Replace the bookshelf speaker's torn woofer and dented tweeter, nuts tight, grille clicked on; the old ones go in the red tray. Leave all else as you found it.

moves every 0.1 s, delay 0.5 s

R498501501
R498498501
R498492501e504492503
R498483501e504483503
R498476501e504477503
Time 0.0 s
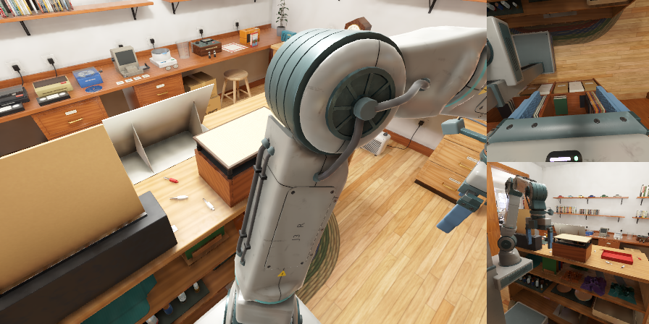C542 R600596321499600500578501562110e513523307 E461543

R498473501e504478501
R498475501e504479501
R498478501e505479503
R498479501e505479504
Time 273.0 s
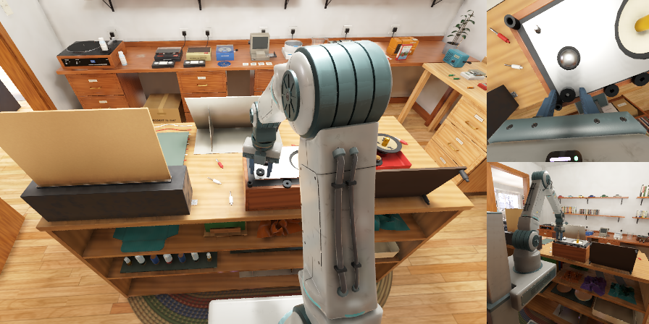C545 R511644383500600500599500484044e522532315 E497545

R500500500501437500500
R500500500500438500500
R500500500500438499500
R500500500501437499500
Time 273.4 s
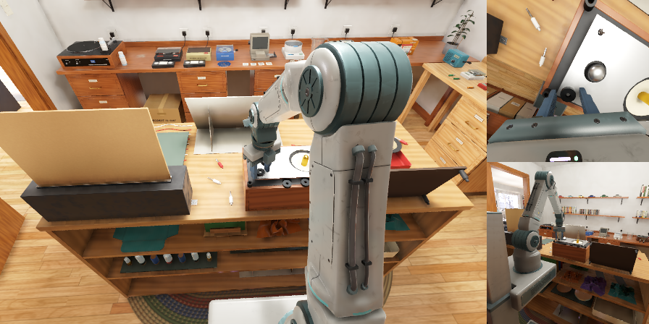C545 R511644384500600500576500565044e527532316 E497545

R500499500501437500500
R500500500501437500500
R501500501500437500500
R500500500501437499500
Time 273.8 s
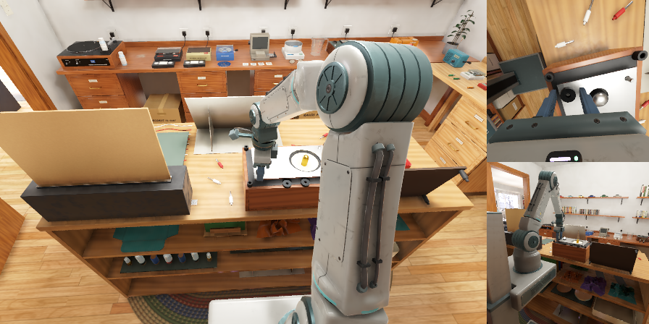C545 R511644384499600500500500600044e533532317 E497545

R500500500501437499500
R500500500501441500500
R500500500500462500500
R500500500500484500500
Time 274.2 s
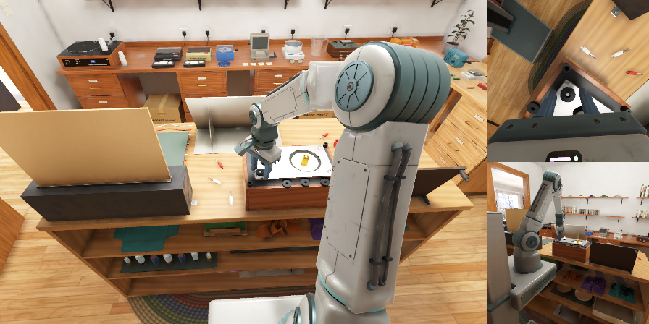C545 R511644384499600500423499564044e540533318 E497545

hold
R500500500
hold
hold
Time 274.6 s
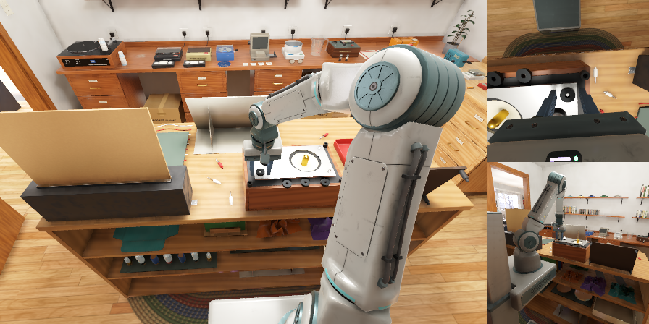C545 R511644384500600500401500484044e547536320 E497545

R500500500500500500460
R500500500500500500460
R500500500500500500470
hold
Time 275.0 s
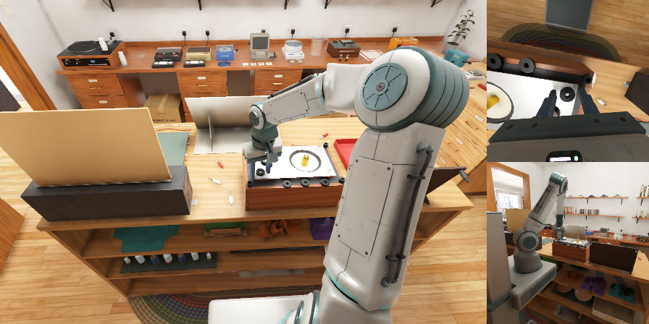C545 R511644384500600500405500470044e548536320 E497545

R500500500500504500500
R500500500500524500500
R500500500499547501500
R500500500499560501500
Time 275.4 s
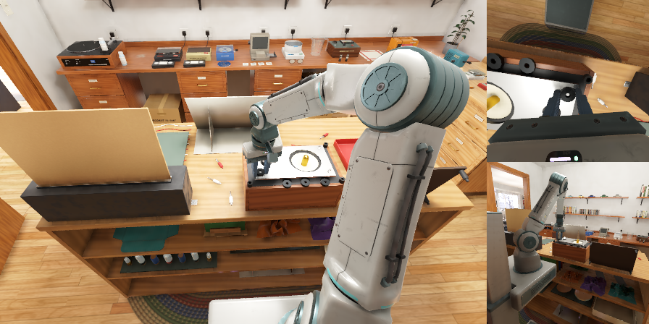C545 R511644384500600500404500470029e548536320 E497545

R500500500499563501500
R500500500500563501500
R500500500500563501500
R500500500499563501500
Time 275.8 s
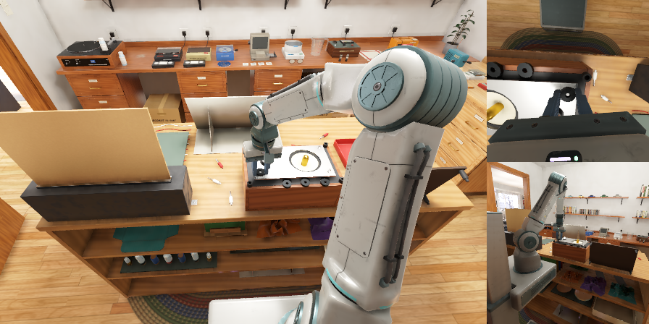C545 R511644384500600500400500490029e547536320 E497545

R500500500499563501500
R500500500500563501500
R500500500500563500500
R500500500499563501500
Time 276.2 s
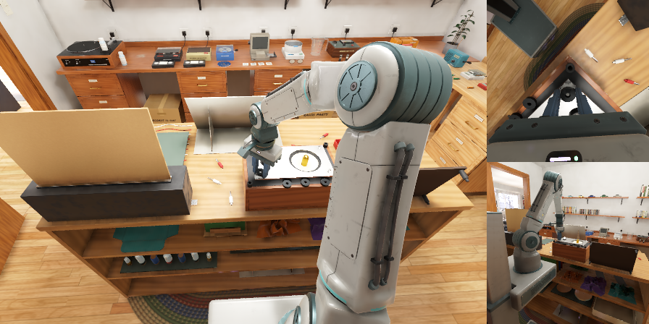C545 R511644384500600500428500569029e540534318 E497545

R500500500499562501500
R500500500499562501500
R500500500499563501500
R500500500499563501500
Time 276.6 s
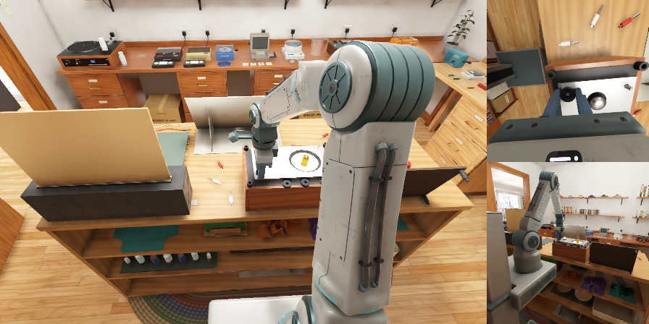C545 R511644384500600500507500600029e534532317 E497545

R500500500499563501500
R500500500499563502500
R500500500500563502500
R501500500500563501500
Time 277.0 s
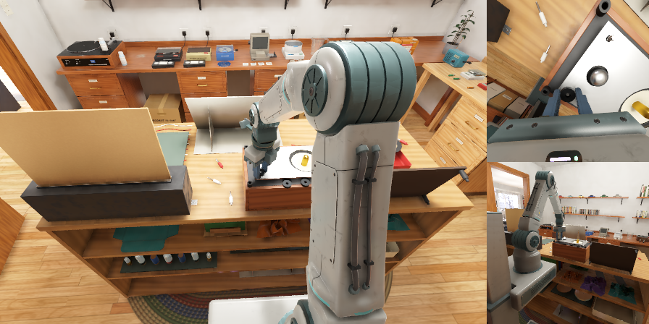C545 R511644384500600500580500560029e528532315 E497545

R501500500500563501500
R501500500500563502500
R501500500500563502500
R501500500500563501500
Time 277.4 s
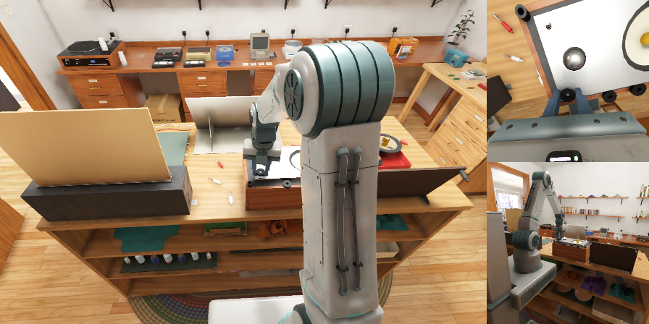C545 R511644384500600500597500478029e522532315 E497545

R501500499500563500500
R501500499500563500500
R501500499500563500500
R501500499500563501500
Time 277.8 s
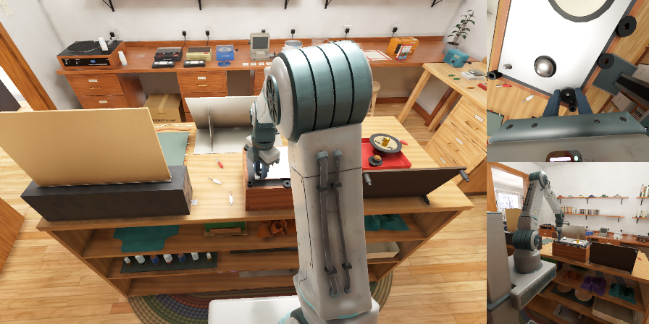C545 R511644384500600499546500411029e517532314 E497545

R501500499500563501500
R501500499499563501500
R501500499499559501500
R501500499499539501500
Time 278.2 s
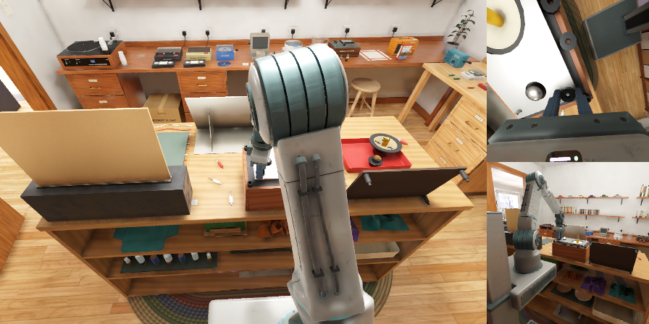C545 R511644383500600500462500408029e511533313 E497545

hold
R501500499500503500500
hold
hold
